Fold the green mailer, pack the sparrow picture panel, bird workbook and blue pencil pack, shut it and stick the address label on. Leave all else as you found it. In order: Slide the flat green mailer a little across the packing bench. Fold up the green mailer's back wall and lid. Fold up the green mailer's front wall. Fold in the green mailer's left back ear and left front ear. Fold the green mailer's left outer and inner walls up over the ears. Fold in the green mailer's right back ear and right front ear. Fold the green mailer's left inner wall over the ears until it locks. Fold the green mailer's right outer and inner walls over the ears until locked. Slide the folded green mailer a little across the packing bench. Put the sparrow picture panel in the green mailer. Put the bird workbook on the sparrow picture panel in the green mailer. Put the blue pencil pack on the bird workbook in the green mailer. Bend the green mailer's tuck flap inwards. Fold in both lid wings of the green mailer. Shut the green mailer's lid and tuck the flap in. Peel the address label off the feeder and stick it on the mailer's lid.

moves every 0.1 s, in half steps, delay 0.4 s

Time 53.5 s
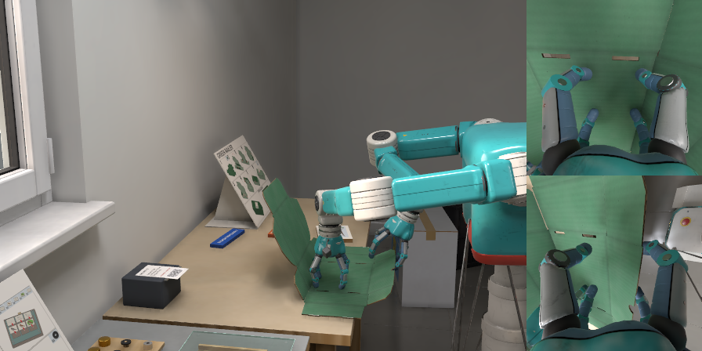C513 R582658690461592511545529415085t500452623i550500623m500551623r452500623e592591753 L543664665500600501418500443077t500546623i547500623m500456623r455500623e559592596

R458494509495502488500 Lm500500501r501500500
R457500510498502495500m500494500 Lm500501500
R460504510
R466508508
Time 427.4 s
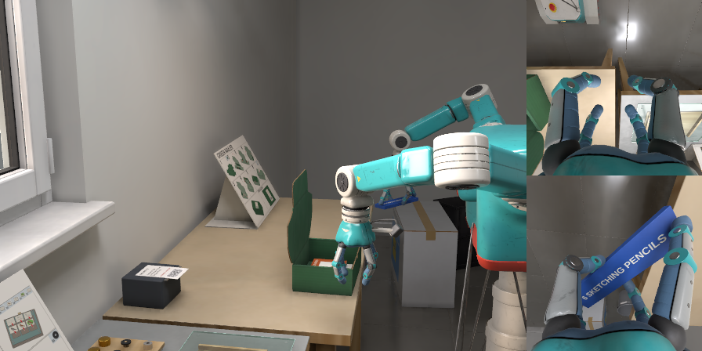C513 R618648809500600500438500578039t500475623i588500615m500527622r409500613e680560797 L550633590500600500555500416053t500533623i533500623m500466623r467500623e587559531

hold
hold
hold
hold
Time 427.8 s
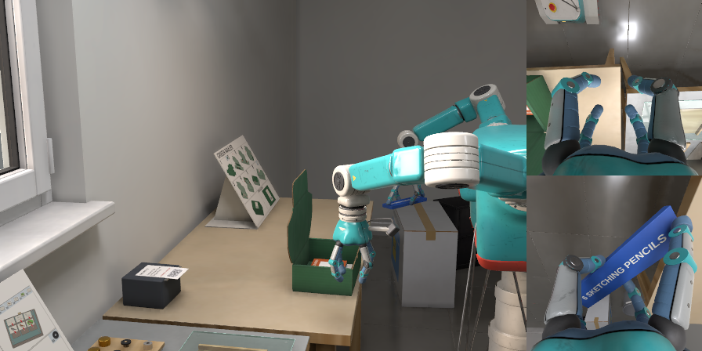C513 R624649810500600500441500580039t500475623i588500615m500527622r409500613e686561796 L548633594500600500551500414053t500533623i533500623m500466623r467500623e583559534

R474492453500494500500 B500500500
R444488408500486500500
R435484392500484500500
R435486392500484500500
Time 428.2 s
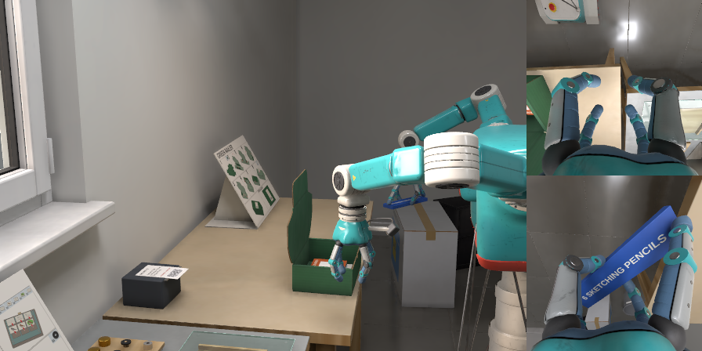C513 R625649810500600500441500581039t500475623i588500615m500527622r409500613e687561796 L548633594500600500551500414053t500533623i533500623m500466623r467500623e583559534

R437488393500484500500
R438486391500484500500
R438486391499482502500e409526499
R438488391499482502500e402520490
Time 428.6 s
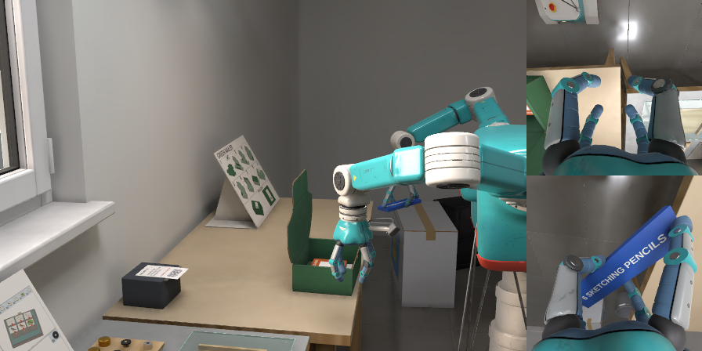C513 R615647794500600500434500576039t500475623i588500615m500527622r409500613e680563797 L548633594500600500551500414053t500533623i533500623m500466623r467500623e583559534

R439488392500484500500e394522481
R440486390500484500500e393530474
R440486390499484502500e391524461
R440488390499484502500
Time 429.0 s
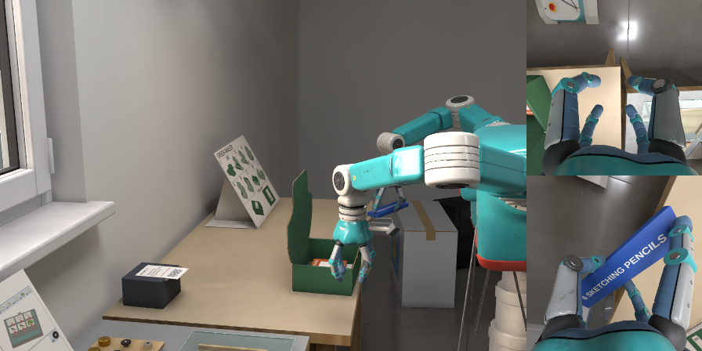C513 R600645770500600500425500566039t500475623i588500615m500527622r409500613e663570799 L548633594500600500551500414053t500533623i533500623m500466623r467500623e583559534

R440486390500484500500
R441486389500484500500
R443486390499484502500
R443488390499484502500
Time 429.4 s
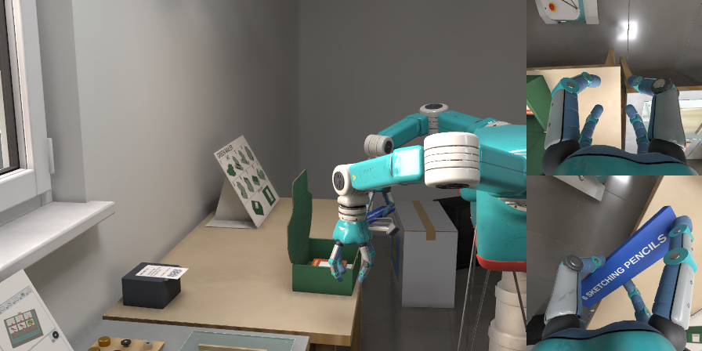C513 R586643746500600500418500557039t500475623i588500615m500527622r409500613e639575793 L548633594500600500551500414053t500533623i533500623m500466623r467500623e583559534

R443490390499484502500e422502407
R443492390500484500500e428500397
R441496389500484500500e438504394
R444500388499484502500
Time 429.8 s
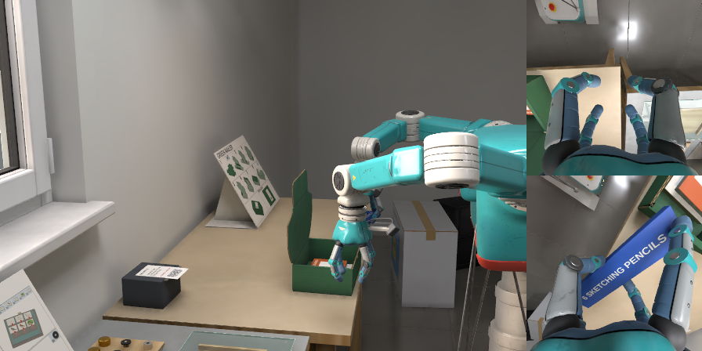C513 R572640722500600500411500546039t500475623i588500615m500527622r409500613e616578778 L548633594500600500551500414053t500533623i533500623m500466623r467500623e583559534

R444500388499484502500
R449500395499484502500
R470500435499490502500
hold
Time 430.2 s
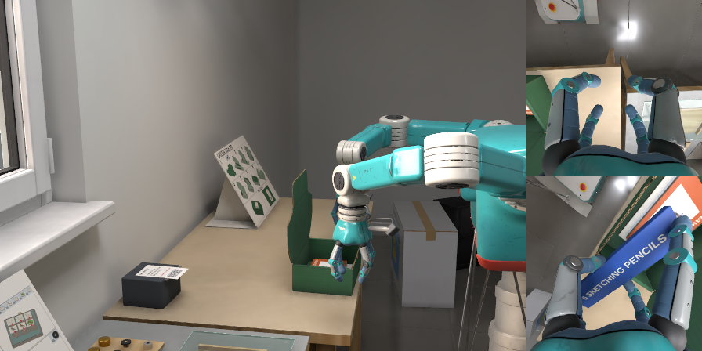C513 R559639697501600500406501535039t500475623i588500615m500527622r409500613e600579756 L548633594500600500551500414053t500533623i533500623m500466623r467500623e583559534

hold
hold
hold
hold
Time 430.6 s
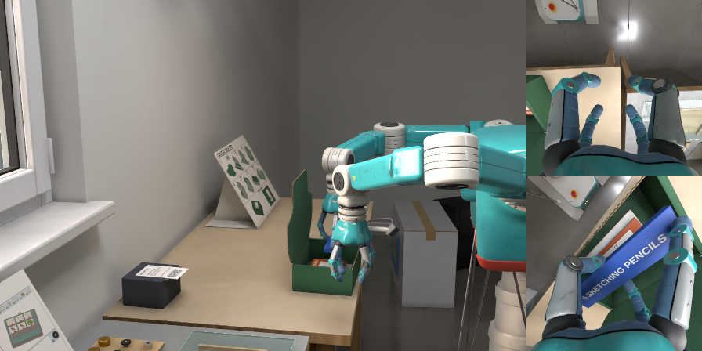C513 R548640677501600500403501525039t500475623i588500615m500527622r409500613e593581733 L548633594500600500551500414053t500533623i533500623m500466623r467500623e583559534

R479516509
R462536515500498500500
R471554511
R489560503
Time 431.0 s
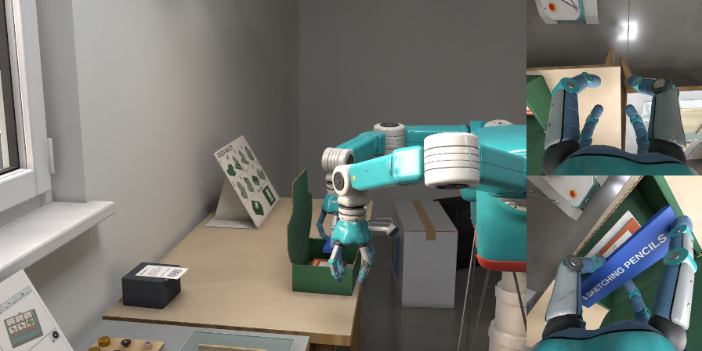C513 R548640677500600500403500525039t500475623i588500615m500527622r409500613e593581733 L548633594500600500551500414053t500533623i533500623m500466623r467500623e583559534

R500554500
R503544499
R503532499e499512493
R500518500
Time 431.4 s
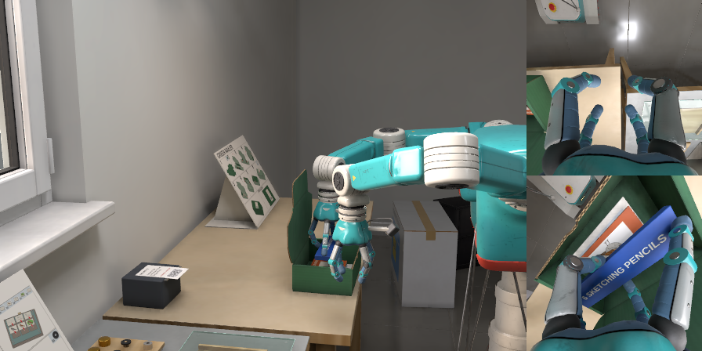C513 R542648679500600500403500524039t500475623i588500615m500527622r409500613e593586730 L548633594500600500551500414053t500533623i533500623m500466623r467500623e583559534

R500506500
hold
hold
Rt500512495i496500503m500483494r504500503
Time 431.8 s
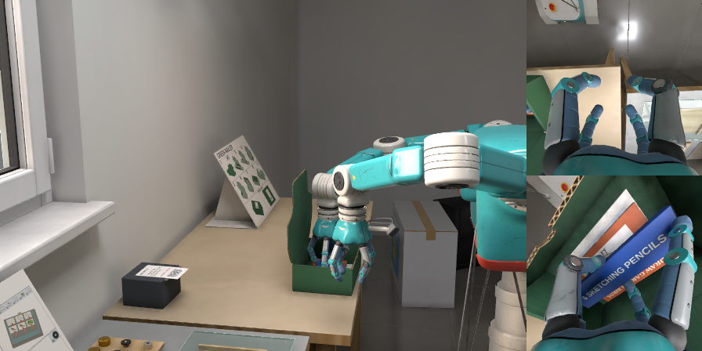C513 R542659679500600500403500524039t500475623i588500615m500527622r409500613e593591729 L548633594500600500551500414053t500533623i533500623m500466623r467500623e583559534

Rt500504499i499500501m500494499r501500501
R503500499t500499500i499500500m500501500r501500500
Rt500498500i501500500m500502500r501500500
Rt500497500m500503500
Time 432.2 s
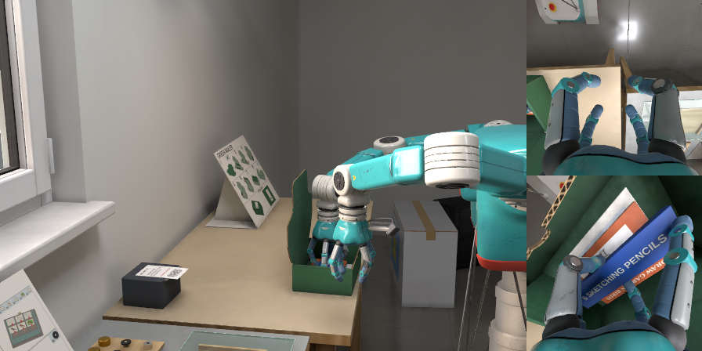C513 R542659679500600499403500524039t500475623i589500615m500527622r409500613e593592728 L548633594500600500551500414053t500533623i533500623m500466623r467500623e583559534

Rt500496500i499500500m500504500r501500501
Rt500492500i503500498m500507500r498500499
Rt500491500i505500496m500508500r497500498
R502500501t500492500i507500495m500507501r496500497
Rt500494500m500506501
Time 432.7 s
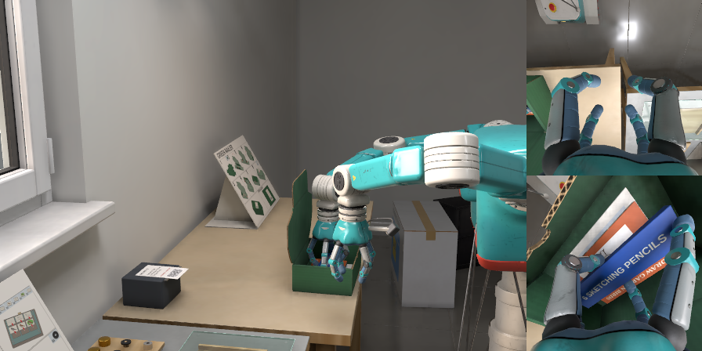C513 R542659679500600499403500524043t500473623i590500614m500529623r409500612e593591728 L548633594500600500551500414053t500533623i533500623m500466623r467500623e583559534

Rm500504501r498500498
R502498501t500505500i500500499m500495500
R502494501t500513498i496500503m500486497r503500502
R502486501t500518495i495500504m500478493r504500503
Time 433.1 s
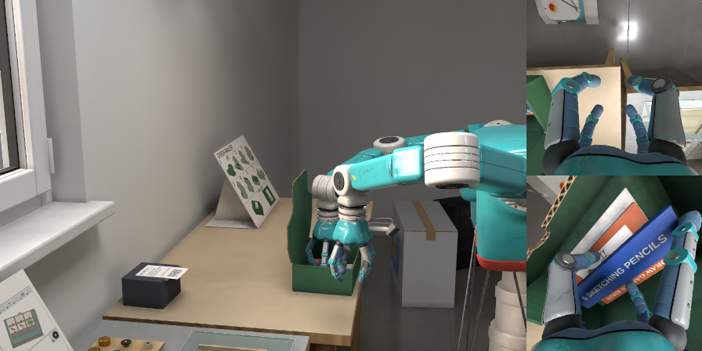C513 R542659679500600500403500524057t500465623i594500611m500535622r406500611e593592728 L548633594500600500551500414053t500533623i533500623m500466623r467500623e583559534

R503476499t500498501i502500499m500504501r498500498
R503456499t500493502m500510503r495500495
R505436498t500492502m500511503r492500493
R521422496t500497501m500506501
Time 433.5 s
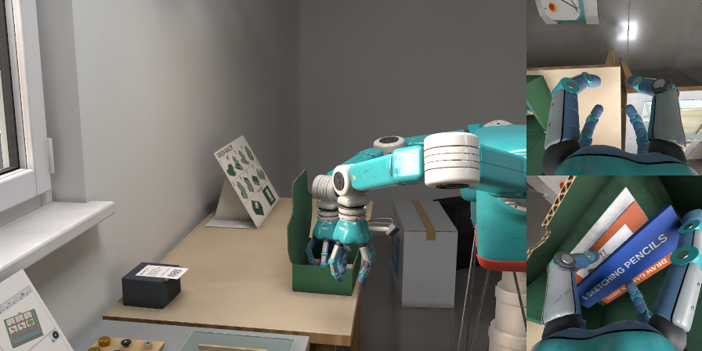C513 R542659679500600500403500524051t500467622i594500610m500531622r407500611e593591728 L548633594500600500551500414053t500533623i533500623m500466623r467500623e583559534

R536422493m500501500
R529450493t500501500r497500497
Rr497500497
R503496499
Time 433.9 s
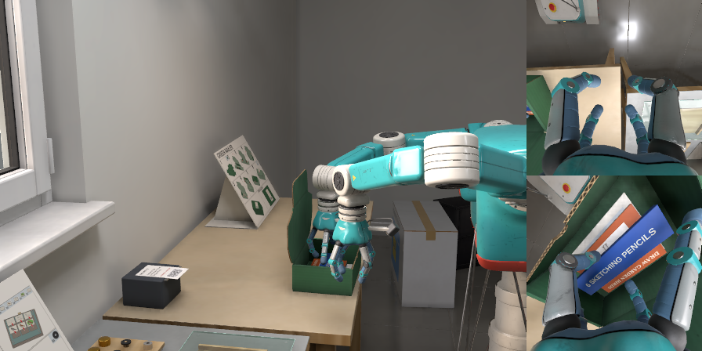C513 R542651679500600500403500524055t500465623i596500609m500534623r408500612e593587730 L548633594500600500551500414053t500533623i533500623m500466623r467500623e583559534

Rr498500498
Rr497500497
Rt500495501i497500503m500505501r501500500
Rt500484503i489500508m500517503r508500506
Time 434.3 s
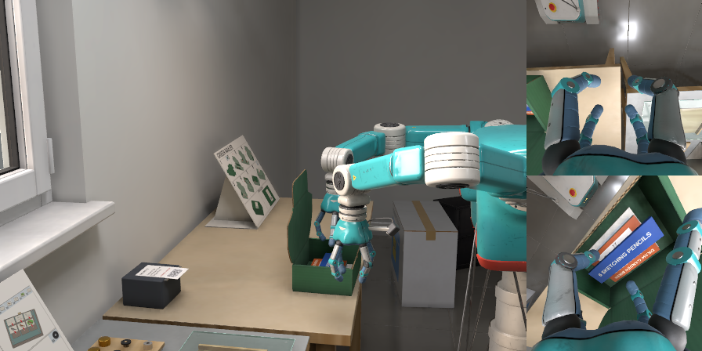C513 R547640678500600500403500524057t500465624i596500608m500535623r406500610e593581734 L548633594500600500551500414053t500533623i533500623m500466623r467500623e583559534

Rt500472502i481500512m500530501r514500509
Rt500471499i480500512m500531499r514500508
Rt500478497m500522497r509500505
Ri492500504m500512497
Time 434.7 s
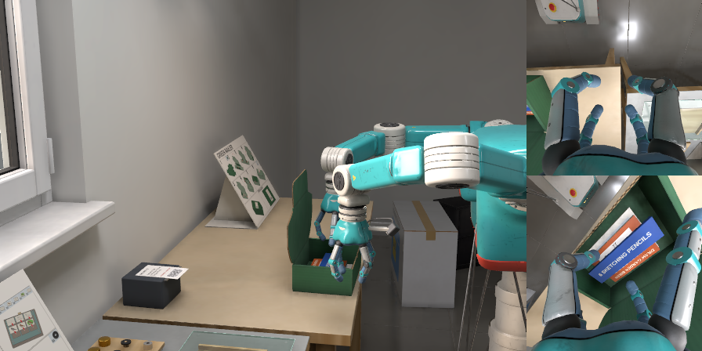C513 R547640678500600500403500524058t500464624i596500609m500536624r406500611e593581734 L548633594500600500551500414053t500533623i533500623m500466623r467500623e583559534

Rr500500499
Rt500497499r498500498
R507494504t500503500i495500501m500496500r504500499 L498494503503500499500
R534474526494490506500t500512500i488500500m500488500r511500498 L485478522515500497500
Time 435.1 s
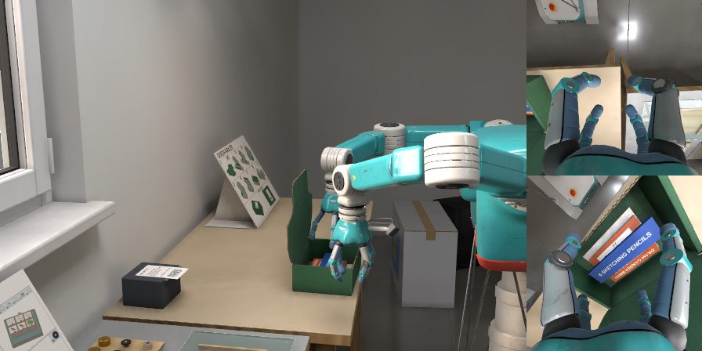C513 R547640678500600500403500524122t500433625i576500622m500568625r425500623e593581734 L548633594500600500551500414053t500533623i533500623m500466623r467500623e583559534

R563452552487482511500i488500500m500488500e530474614 L472462542527500492500
R575442570484478512500t500510499i490500499m500489499e544470626 L467452555534498492500
R571436582481472512500t500506499i490500499m500489499r508500498e561478631 L459446564543498490500
R556432592479468513500t500505500i489500500m500489500r511500500e579480632 L452442572548500488500
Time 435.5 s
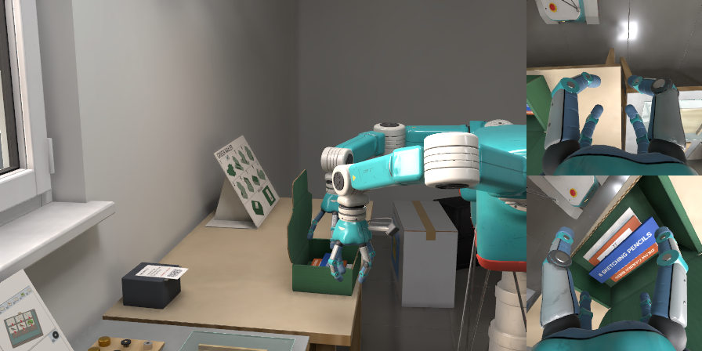C513 R548640678500600500403500524126t500428623i572500623m500571623r429500625e593581734 L547633595500600501551500414053t500533623i533500623m500466623r467500623e583559534

R528432601478466515500t500505500i488500500m500488500r512500500e587490618 L450440580550500489500
R497432606478466515500t500506500i488500500m500487500r512500500e585496597 L451440583550498489500
R466436616478466515500t500508500i488500500m500488500r512500500 L452444581551498487500
R442442619478466515500t500508500i488500500m500488500r512500500 L451444583551498487500
